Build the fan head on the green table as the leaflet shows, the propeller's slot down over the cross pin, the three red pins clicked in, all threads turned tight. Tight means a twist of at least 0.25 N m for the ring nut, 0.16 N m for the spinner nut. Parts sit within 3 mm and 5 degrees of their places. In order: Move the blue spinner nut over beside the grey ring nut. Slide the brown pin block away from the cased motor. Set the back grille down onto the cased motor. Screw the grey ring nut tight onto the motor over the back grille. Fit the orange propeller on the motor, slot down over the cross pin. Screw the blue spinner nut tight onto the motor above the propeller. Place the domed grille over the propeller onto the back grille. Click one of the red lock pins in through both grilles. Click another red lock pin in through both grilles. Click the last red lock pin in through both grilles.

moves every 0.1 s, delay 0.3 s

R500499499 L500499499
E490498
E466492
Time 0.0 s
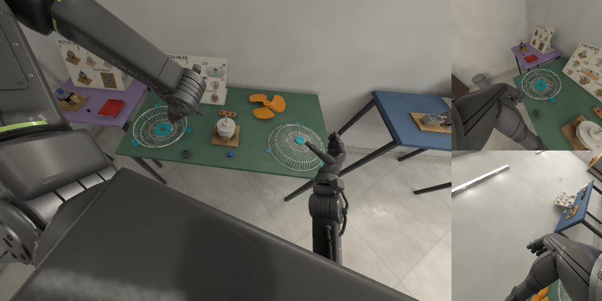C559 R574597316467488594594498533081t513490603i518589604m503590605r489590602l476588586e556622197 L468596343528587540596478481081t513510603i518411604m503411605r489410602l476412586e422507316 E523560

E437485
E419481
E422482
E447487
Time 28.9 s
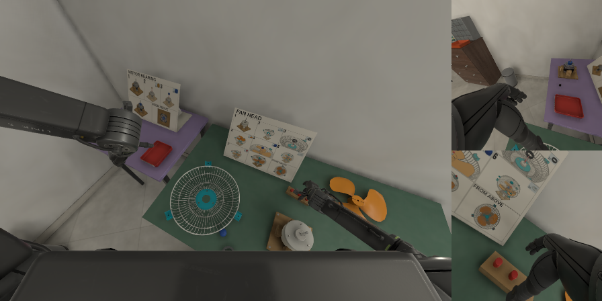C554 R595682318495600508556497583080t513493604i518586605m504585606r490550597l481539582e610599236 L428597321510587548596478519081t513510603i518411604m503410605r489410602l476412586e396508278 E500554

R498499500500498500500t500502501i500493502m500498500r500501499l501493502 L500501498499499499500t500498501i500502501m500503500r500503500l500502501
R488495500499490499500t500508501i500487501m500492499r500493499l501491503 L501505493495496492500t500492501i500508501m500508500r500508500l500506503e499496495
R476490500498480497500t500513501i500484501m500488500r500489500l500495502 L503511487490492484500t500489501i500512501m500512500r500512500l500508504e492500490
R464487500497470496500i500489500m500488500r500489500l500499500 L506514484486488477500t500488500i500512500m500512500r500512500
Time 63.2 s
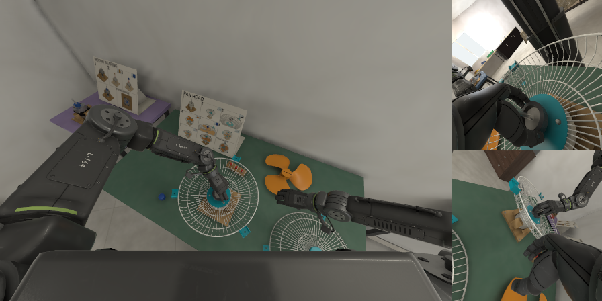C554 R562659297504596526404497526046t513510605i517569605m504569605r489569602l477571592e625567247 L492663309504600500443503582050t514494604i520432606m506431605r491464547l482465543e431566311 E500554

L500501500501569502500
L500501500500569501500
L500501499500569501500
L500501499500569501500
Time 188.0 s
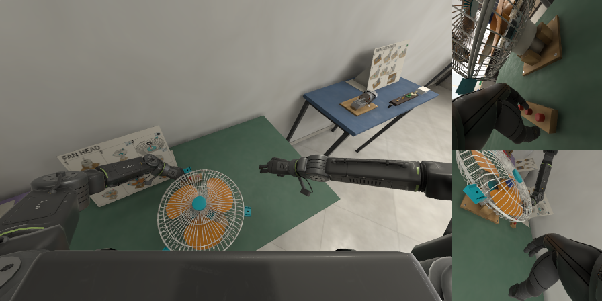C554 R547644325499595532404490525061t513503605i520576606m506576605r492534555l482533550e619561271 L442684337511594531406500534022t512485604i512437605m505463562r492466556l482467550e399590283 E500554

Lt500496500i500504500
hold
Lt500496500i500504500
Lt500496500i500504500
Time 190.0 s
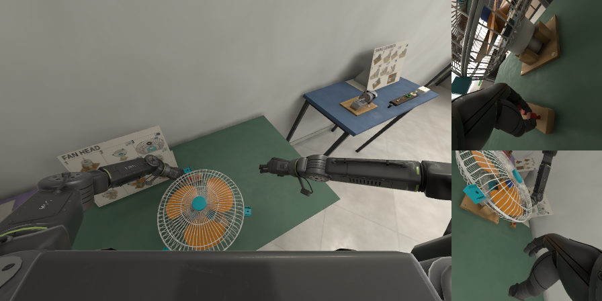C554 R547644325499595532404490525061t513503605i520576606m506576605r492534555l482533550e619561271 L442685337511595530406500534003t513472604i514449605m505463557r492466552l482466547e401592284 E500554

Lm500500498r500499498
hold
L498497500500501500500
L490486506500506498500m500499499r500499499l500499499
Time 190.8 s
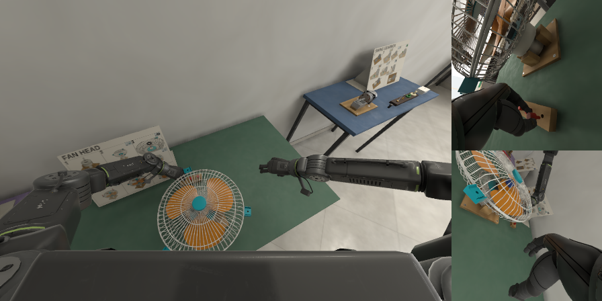C554 R547644325499595532404490525061t513503605i520576606m506576605r492534555l482533550e619561271 L441682338513595529407501537003t513472604i513450605m505463553r492465548l482465544e400591284 E500554

L513435513500523498500
L528438505499522499500
L538442499499522500500
L547448492499520500500
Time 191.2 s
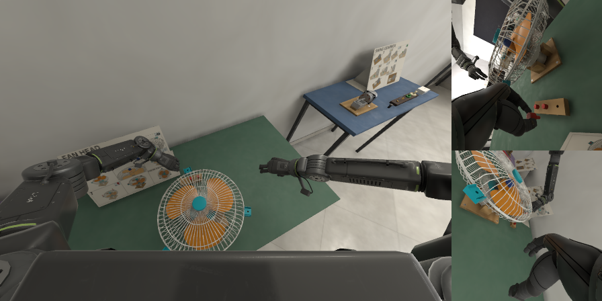C554 R547644325499595532404490525061t513503605i520576606m506576605r492534555l482533550e619561271 L438665344524594526418506557003t513472604i513450605m505462553r492464547l482465543e399584288 E500554

L552454486499519500500
L556460481500518500500
L558465477500517500500e512483515
L560470473500517500500
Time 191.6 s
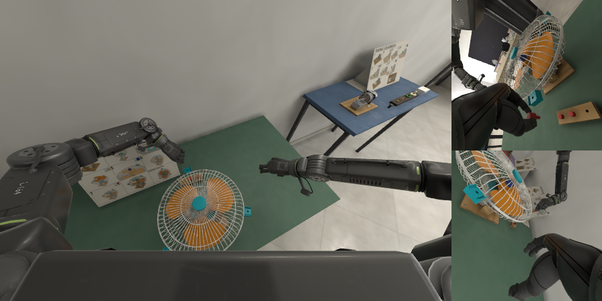C554 R547644325499595532404490525061t513503605i520576606m506576605r492534555l482533550e619561271 L450647344529594519433506574003t513472604i513450605m505462553r492464547l482465543e399575293 E500554

L560474470499516500500
L560478466499516499500
L560482464499516499500
L559486461500515499500
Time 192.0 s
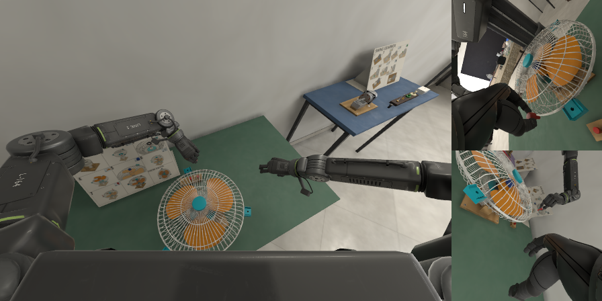C554 R547644325499595532404490525061t513503605i520576606m506576605r492534555l482533550e619561271 L468637337532594514448505585003t513472604i513450605m505462553r492464547l482465543e402570297 E500554

L558490459500515499500
L556494457500515499500
L555498454500516499500
L552503452500516499500
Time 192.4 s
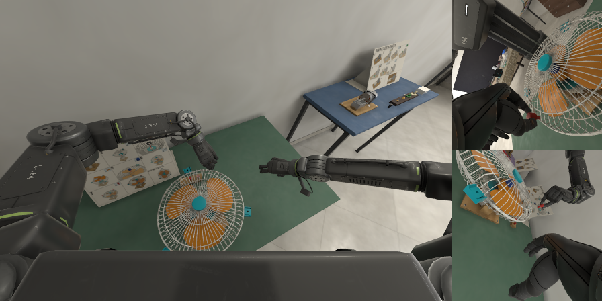C554 R547644325499595532404490525061t513503605i520576606m506576605r492534555l482533550e619561271 L487631325534594507464506593003t513472604i513450605m505462553r492464547l482465543e409568302 E500554

L550507450500517498500
L546512448500518499500
L541518447500519499500
L532525450500518500500
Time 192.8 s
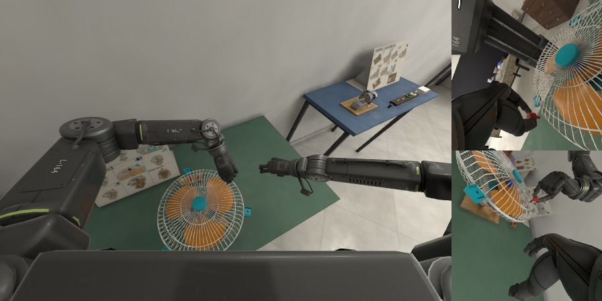C554 R547644325499595532404490525061t513503605i520576606m506576605r492534555l482533550e618561271 L505631311535594501480506598003t513472604i513450605m505462553r492464547l482465543e420569307 E500554

L523531455500517500500
L513533468500512500500
L506530481500507500500
L501521492
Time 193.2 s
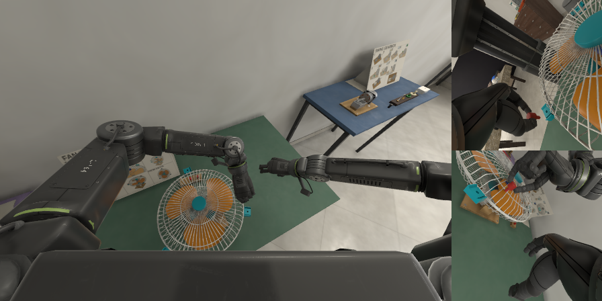C554 R547644325498595532404490525061t513503605i520576606m506576605r492534555l482533550e618561271 L517637294535594494501506600003t513472604i513450605m505462553r492464547l482465543e434574310 E500554

L499511497
hold
hold
hold
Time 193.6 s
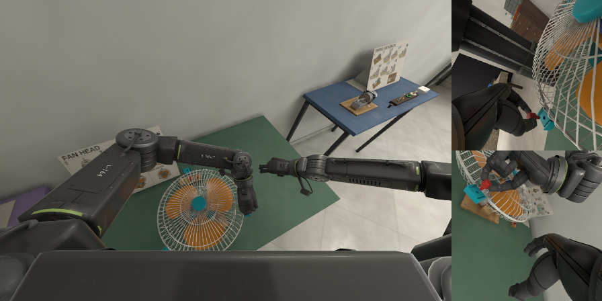C554 R546644325498595532404490525061t513503605i520576606m506576605r492534555l482533550e618561271 L520646288534594491509506599003t513472604i513450605m505462553r492464547l482465543e441580308 E500554

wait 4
L498499499
hold
hold
hold
L499502498503500502500
L500504497505500503500
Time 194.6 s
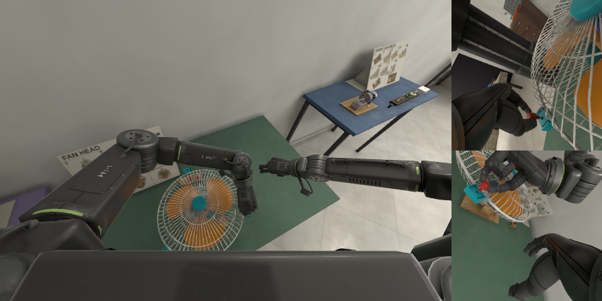C554 R547644325498595532404490525061t513503605i520576606m506576605r492534555l482533550e618561271 L520647288534594491509506599003t513472604i513450605m505462553r492464547l482465543e441581308 E500554

L500506497505500503500
L500506498
L499507499
L499507499
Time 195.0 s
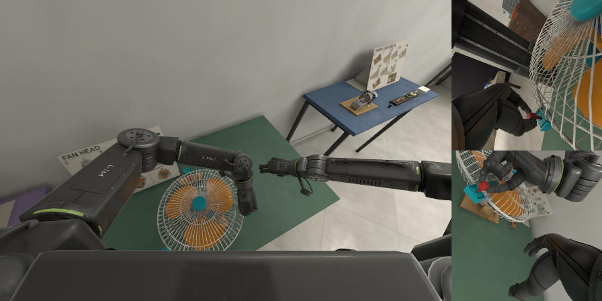C554 R547644325498595532404490525061t513503605i520576606m506576605r492534555l482533550e618561271 L520648288532594494509503600003t513472604i513450605m505462553r492464547l482465543e442580308 E500554

L499506499
hold
hold
hold
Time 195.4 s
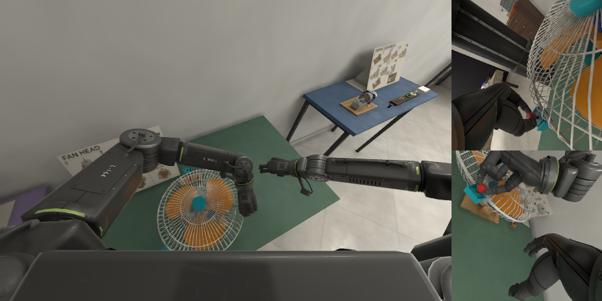C554 R547644325498595532404490525061t513503605i520576606m506576605r492534555l482533550e618561271 L520650288531595496509502600003t513472604i513450605m505462553r492464547l482465543e443580308 E500554

hold
hold
Lt502481493i503518493m500500501r500500501
L499500498t503472486i505527486
